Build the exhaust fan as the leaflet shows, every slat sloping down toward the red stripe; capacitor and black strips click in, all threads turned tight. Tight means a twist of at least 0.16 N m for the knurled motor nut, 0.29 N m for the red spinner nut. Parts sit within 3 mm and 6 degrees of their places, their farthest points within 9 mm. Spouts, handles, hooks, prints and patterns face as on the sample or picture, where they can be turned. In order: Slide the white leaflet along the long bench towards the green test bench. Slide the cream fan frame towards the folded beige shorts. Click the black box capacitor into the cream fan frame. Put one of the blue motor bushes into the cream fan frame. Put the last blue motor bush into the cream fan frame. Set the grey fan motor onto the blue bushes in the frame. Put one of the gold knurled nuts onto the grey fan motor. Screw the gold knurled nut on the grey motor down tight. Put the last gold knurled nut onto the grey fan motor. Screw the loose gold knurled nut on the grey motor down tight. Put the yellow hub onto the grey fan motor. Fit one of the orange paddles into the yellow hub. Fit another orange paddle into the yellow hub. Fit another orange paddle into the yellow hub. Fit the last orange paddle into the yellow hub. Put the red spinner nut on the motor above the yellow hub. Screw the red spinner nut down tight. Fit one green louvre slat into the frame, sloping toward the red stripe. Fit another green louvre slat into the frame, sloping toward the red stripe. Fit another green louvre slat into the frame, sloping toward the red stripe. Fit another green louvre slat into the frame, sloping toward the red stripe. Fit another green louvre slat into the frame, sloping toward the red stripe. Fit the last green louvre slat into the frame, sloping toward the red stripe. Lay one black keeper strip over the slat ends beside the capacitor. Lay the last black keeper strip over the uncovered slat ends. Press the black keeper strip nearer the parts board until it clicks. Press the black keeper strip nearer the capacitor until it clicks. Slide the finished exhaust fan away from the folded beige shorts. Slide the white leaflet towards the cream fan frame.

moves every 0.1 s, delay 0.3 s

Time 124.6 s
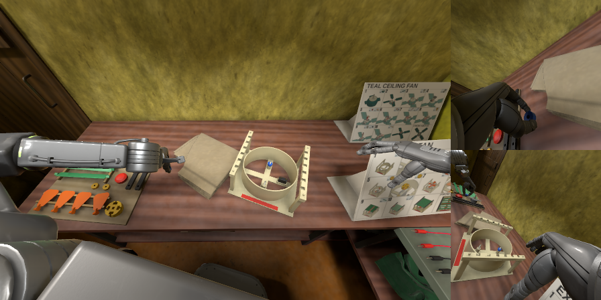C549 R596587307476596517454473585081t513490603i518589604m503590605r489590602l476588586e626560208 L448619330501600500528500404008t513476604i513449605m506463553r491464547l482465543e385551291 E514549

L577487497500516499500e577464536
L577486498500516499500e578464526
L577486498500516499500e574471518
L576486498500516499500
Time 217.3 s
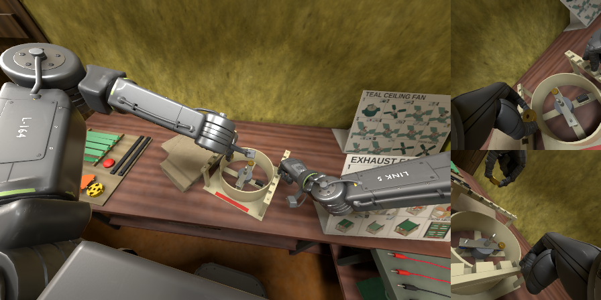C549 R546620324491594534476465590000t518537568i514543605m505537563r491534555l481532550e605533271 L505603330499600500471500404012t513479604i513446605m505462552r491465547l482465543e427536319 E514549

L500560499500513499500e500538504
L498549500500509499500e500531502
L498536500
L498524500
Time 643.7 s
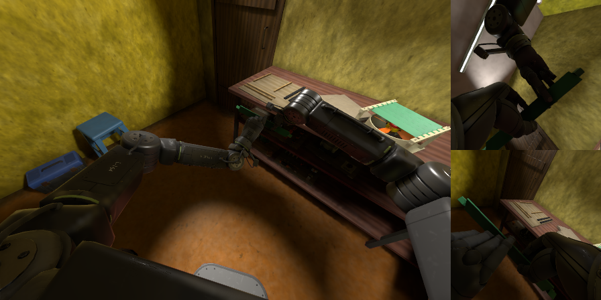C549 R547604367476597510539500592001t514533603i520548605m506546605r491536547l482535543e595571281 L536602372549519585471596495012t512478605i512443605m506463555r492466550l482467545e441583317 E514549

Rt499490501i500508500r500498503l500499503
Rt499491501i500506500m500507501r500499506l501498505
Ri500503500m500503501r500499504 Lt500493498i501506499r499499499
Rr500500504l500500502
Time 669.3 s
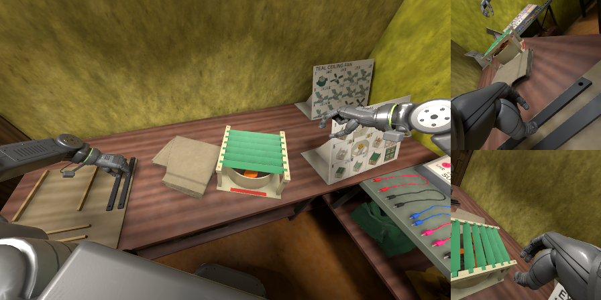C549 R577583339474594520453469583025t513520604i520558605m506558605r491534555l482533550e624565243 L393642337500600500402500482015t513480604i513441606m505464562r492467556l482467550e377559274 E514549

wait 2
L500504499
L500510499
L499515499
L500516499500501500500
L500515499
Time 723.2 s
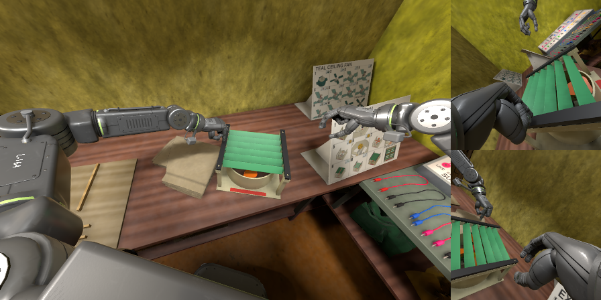C549 R577584339474594520453469583025t513520604i520558605m506558605r491534555l482533550e623565243 L496614359529595511411531467000t518463567i514460605m505463563r492466555l481468550e403560308 E514549

hold
Li500499500
hold
hold
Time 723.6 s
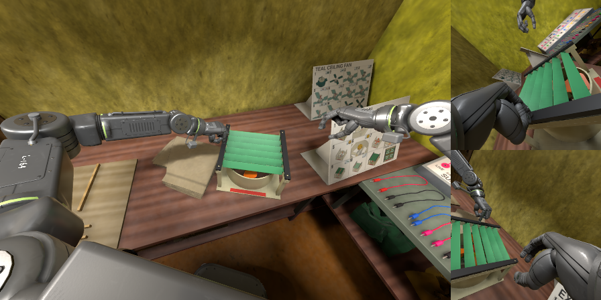C549 R577584339474594520453469582025t513520604i520558605m506558605r491534555l482533550e623565243 L496617359529595511411531467000t518463567i515460604m505463563r492466555l481468550e403562308 E514549

L500503499i500499500
L499505499
L499508499
L499511499
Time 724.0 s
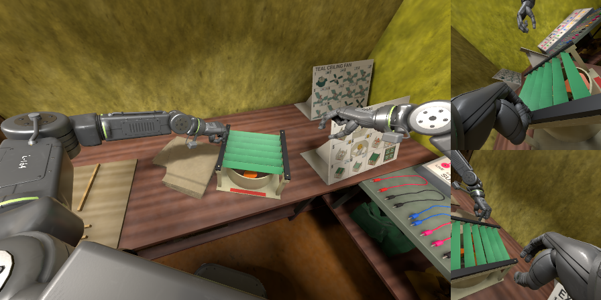C549 R577584339474594520453469582025t513520604i520558605m506558605r491534555l482533550e623565243 L496617359529595511411531467000t518463567i515461604m505463563r492466555l481468550e403562308 E514549

L499514499
L499515499
hold
hold
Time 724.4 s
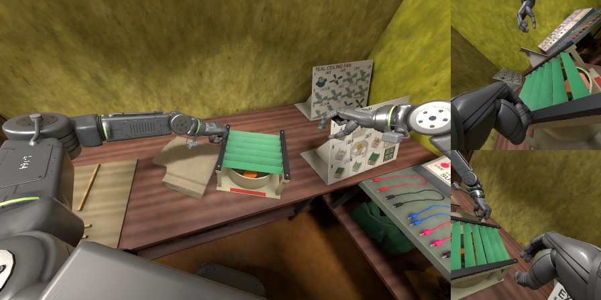C549 R577584339474594521453469582025t513520604i520558605m506558605r491534555l482533550e623566243 L496618360530595512411532467000t518463567i515461604m505463563r492466555l481468550e403562309 E514549

hold
L500515499
L500500501499500501500
L500499500499500502500
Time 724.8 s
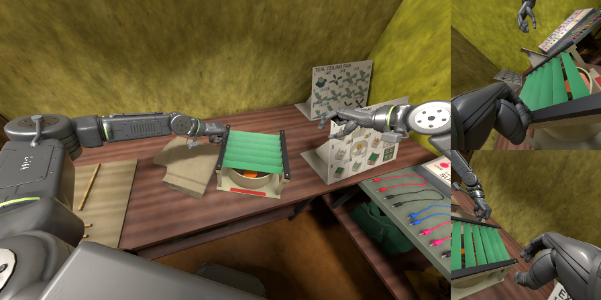C548 R577584340474594521453469582025t513520604i520558605m506558605r491534555l482533550e623566244 L497618361531594512412533467000t518463567i515461604m505463563r492466555l481468550e404563310 E514549

L501492499i500498500
L501479498i499498500
L509471496
L522472493i500499500
L540481491e526484518
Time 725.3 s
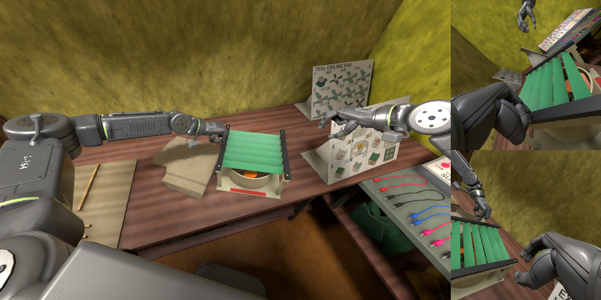C549 R577584339474594520453469583025t513520604i520558605m506558605r491534555l482533550e623566243 L497617360529595511411531466000t518463567i515462604m505463563r492466555l481468550e403562308 E514549

L556491490i500499500e541485525
L567497489i500499500e550489528
L572500487i500499500
L573500486i500499500
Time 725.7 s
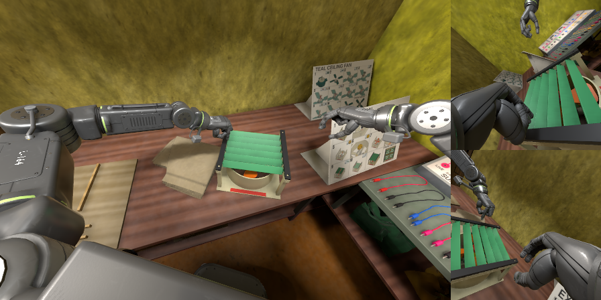C549 R577584339474594521453469582025t513520604i520558605m506558605r491534555l482533550e623565243 L502609358529595512411531466000t518463567i515462604m505463563r492466555l481468550e406558311 E514549

L573500485i499500500
L572500486500500499500i499500500
L570501487i500499501e562512510
L562505489i500498501e558512506
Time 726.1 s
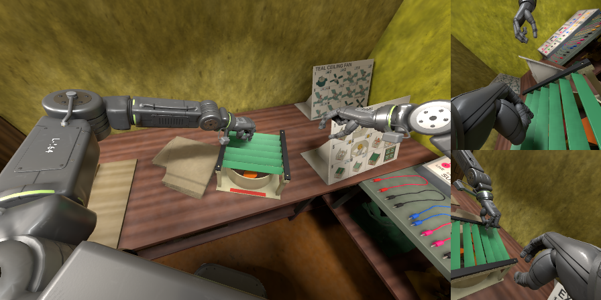C549 R577584339474594520453469583025t513520604i520558605m506558605r491534555l482533550e623565242 L521609355528595511411530466000t518463567i515462604m505463563r492466555l481468550e423555319 E514549

L550511491e548513502
L533517493
L517519496
L505517498
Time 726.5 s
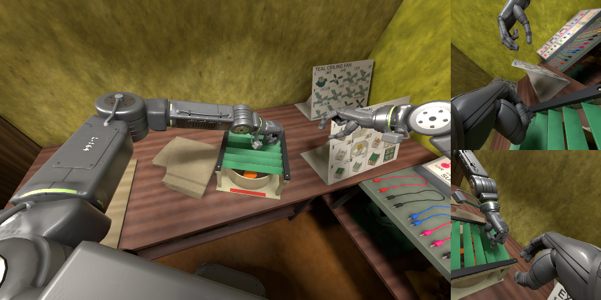C549 R577584339474594520453469583025t513520604i520558605m506558605r491534555l482533550e623565242 L547610351529595511411530467000t518463567i515461604m505463563r492466555l481468550e442560323 E514549

L500515499
L499510499
hold
hold
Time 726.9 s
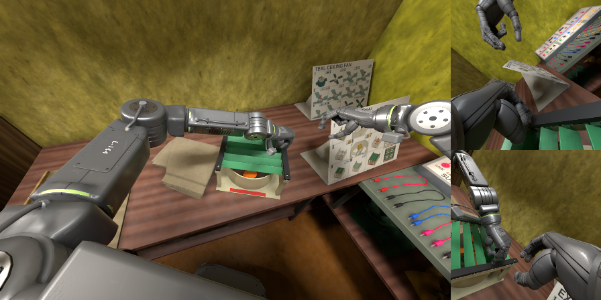C549 R577584339474594520453469582025t513520604i520558605m506558605r491534555l482533550e623565242 L556615349529595511411531466000t518463567i515460605m505463563r492466555l481468550e450564323 E514549

hold
hold
Li499500500
L498503499
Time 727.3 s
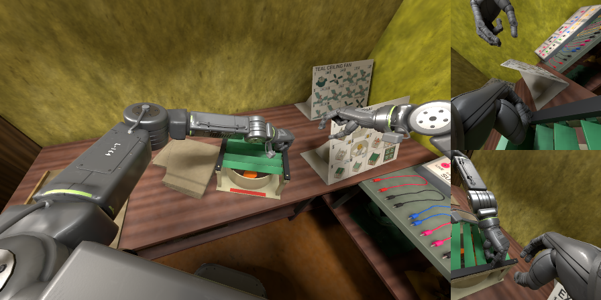C549 R577584339474594521453469582025t513520604i520558605m506558605r491534555l482533550e623565243 L556617349529595511411531467000t518463567i515460605m505463563r492466555l481468550e451566323 E514549

L498506499
L498508500
L498511500
L499514500
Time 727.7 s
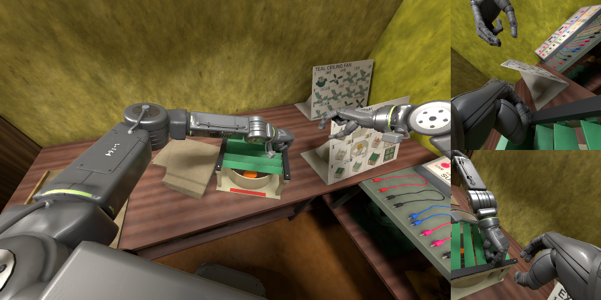C549 R577584339474594520453469582025t513520604i520558605m506558605r491534555l482533550e623565243 L556617349529595511411531467000t518463567i514460605m505463563r492466555l481468550e451566323 E514549

L499515500
L499516500
hold
hold
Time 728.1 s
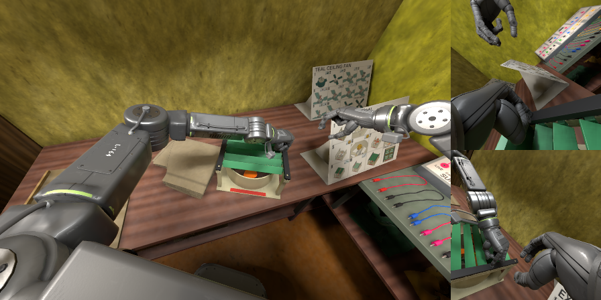C549 R577584339474594521453469582025t513520604i520558605m506558605r491534555l482533550e623566243 L557618350530595512411532467000t518463567i514459605m505463563r492466555l481468550e451567323 E514549

hold
hold
L500517501
hold
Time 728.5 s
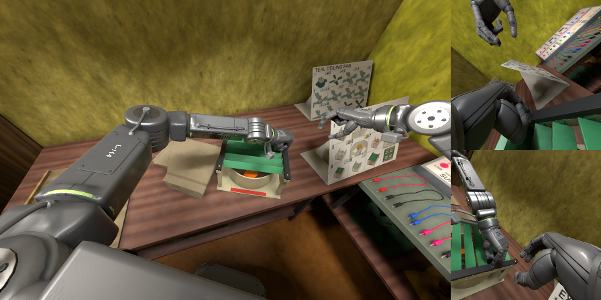C548 R577584340474594521453469582025t513520604i520558605m506558605r491534555l482533550e624566244 L557618350531594512412533467000t518463567i514459605m505463563r492466555l481468550e452567324 E514549

L500518501
hold
hold
L500519500
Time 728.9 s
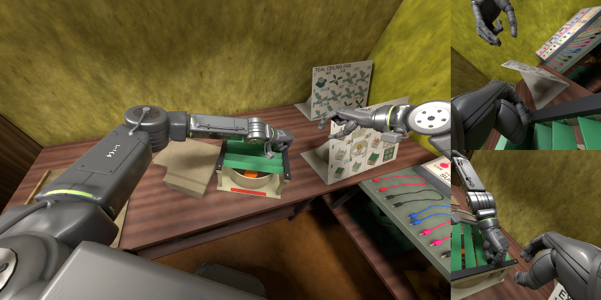C548 R577584340474594521453469582025t513520604i520558605m506558605r491534555l482533550e624566244 L557618350531594512412533467000t518463567i514459605m505463563r492466555l481468550e452567324 E514549

Li500502499
hold
Li501504499
L500519501i500502499
Li500503499
Li501506498
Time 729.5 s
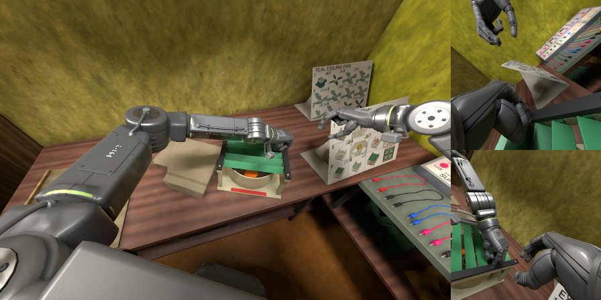C548 R577584340474594521453469582025t513520604i520558605m506558605r491534555l482533550e624566244 L557618351532594512412534467000t518463567i514457605m505463563r492466555l481468550e452568324 E514549

hold
hold
L500501501499500502500
L499499500
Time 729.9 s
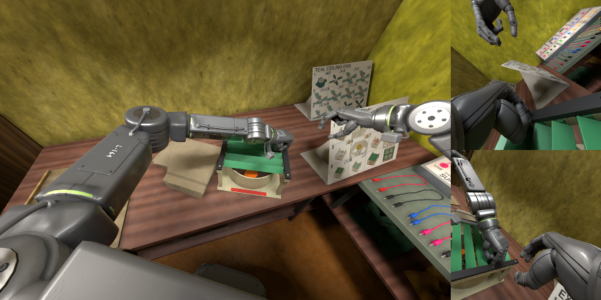C548 R577584340474594521453469582025t513520604i520558605m506558605r491534555l482533550e624566244 L557618351532594512412534467000t518463567i514458605m505463563r492466555l481468550e452568324 E514549

L498488499500500501500
L494476496501499499500
L486469488502497497500
L477472478503495495500i499497501
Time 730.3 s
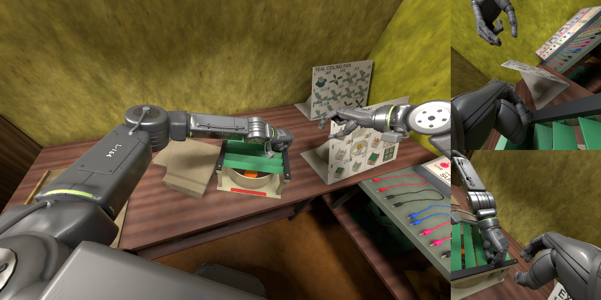C549 R577584340474594521453469582025t513520604i520558605m506558605r491534555l482533550e623566244 L557618350531594511412533467000t518463567i514459605m505463563r492466555l481468550e451567323 E514549

L465483467503491493500
L455493459504488491500i500499500
L448498453505485489500i500499500e444545477
L445499450506484489500
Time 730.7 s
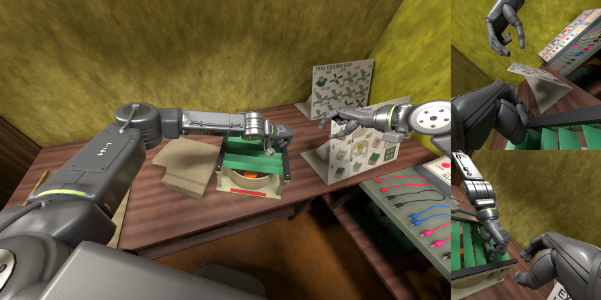C549 R577584339474594521453469582025t513520604i520558605m506558605r491534555l482533550e623565242 L553610347532594513413535465000t518463567i515462604m505463563r492466555l481468550e445566322 E514549

L444499448507484489500
L445501448507484490500
L446508449508483490500e458539460
L449518454508483490500e463539455
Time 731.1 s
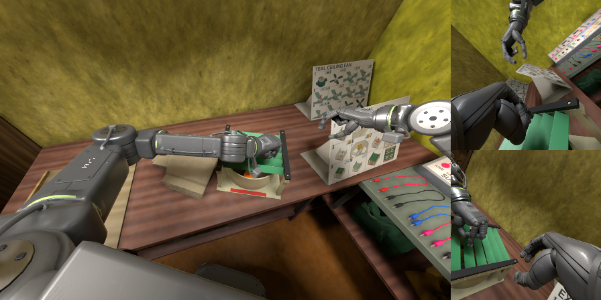C549 R577584339474594520453469582025t513520604i520558605m506558605r491534555l482533550e623565242 L539608333539589524423546455000t518463567i515462604m505463563r492466555l481468550e428579316 E514549

L460532465508484490500e472539455
L473545479507486492500e483538458
L486555491507488494500e495535465
L495560501506490496500e504531472
